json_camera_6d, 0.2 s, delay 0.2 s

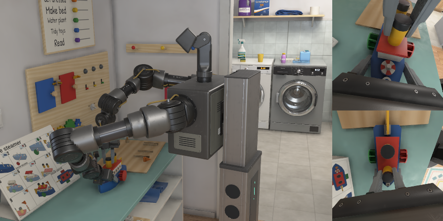R -272 239 1740, 3 96 26, 100 -2 -4, 27. L -279 324 1727, 20 39 90, 97 5 -24, 83. Base. Camera 792, -2 -97 -26
{"right": {"position": [-0.272, 0.239, 1.740], "rotation": [0.034, -0.265, 0.964, 0.999, -0.017, -0.040], "gripper": 0.027}, "left": {"position": [-0.279, 0.324, 1.727], "rotation": [0.137, -0.918, 0.373, 0.969, 0.047, -0.242], "gripper": 0.083}, "base": [0.000, 0.000, 0.000]}

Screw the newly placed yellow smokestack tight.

{"right": {"position": [-0.273, 0.239, 1.740], "rotation": [0.043, -0.264, 0.963, 0.999, -0.015, -0.049], "gripper": 0.046}, "left": {"position": [-0.279, 0.324, 1.728], "rotation": [0.132, -0.918, 0.374, 0.971, 0.044, -0.233], "gripper": 0.074}, "base": [0.000, 0.000, 0.000]}
